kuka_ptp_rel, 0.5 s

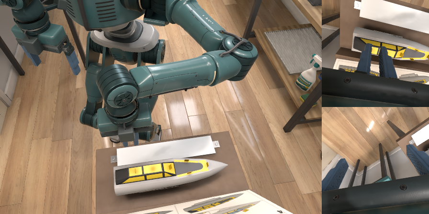R joints 106 14 -79 103 -72 100 -88, 352 11 282, 0 0 -100, 0 100 0, 110. L joints 86 51 -73 99 -90 105 -107, 472 259 203, 0 0 -100, -43 90 0, 15. Torso joints 347. Base. Camera 716 417 743, -55 -17 -82, -29 96 -1

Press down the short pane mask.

R: PTP_REL {A1 -0.07, A2 0.01, A3 0.05, A4 0.04, A5 -0.06, A6 0.04, A7 0.03}
L: PTP_REL {A1 4.30, A2 1.87, A3 -0.88, A4 9.32, A5 5.88, A6 1.16, A7 8.67}
